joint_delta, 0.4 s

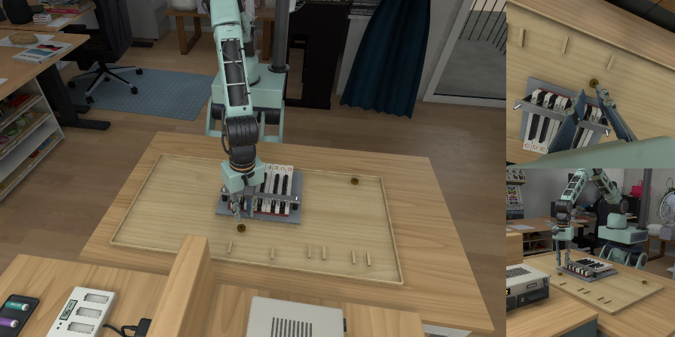R joints -1 47 14 85 -13 49 -16, 590 101 81, 0 0 -100, 57 -82 0, 25. Torso joints 320. Base. Camera 1160 209 779, -73 -10 -68, -15 99 0

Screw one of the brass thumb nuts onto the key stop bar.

R522539525479463488373500 B500500500
